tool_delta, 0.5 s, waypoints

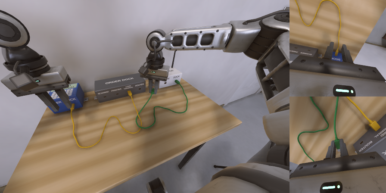R 40 274 369, 0 100 0, -95 0 32, 14. L -274 229 225, 0 100 0, -93 0 -38, 26. Base. Head -22 40. Camera 336, 0 64 76, 100 0 0

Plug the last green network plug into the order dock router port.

R519533511500500431486 L500500500 B500500500
